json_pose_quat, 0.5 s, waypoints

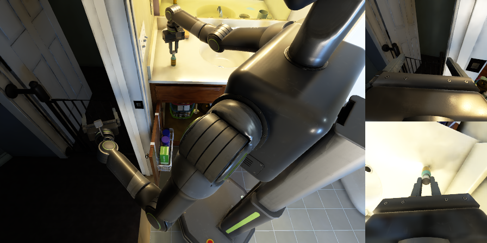R 701 -301 995, 0 0 -100, 41 91 0, 21. L 613 247 994, 91 -41 -11, -42 -90 -13, 110. Camera 21 408 1664, 37 -46 -81, -74 -67 4
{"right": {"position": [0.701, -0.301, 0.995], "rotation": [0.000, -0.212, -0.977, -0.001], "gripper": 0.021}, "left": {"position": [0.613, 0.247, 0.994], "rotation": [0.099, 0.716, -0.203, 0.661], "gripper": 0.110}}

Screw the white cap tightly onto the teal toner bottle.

{"right": {"position": [0.701, -0.301, 0.987], "rotation": [-0.001, -0.229, -0.973, 0.000], "gripper": 0.015}}
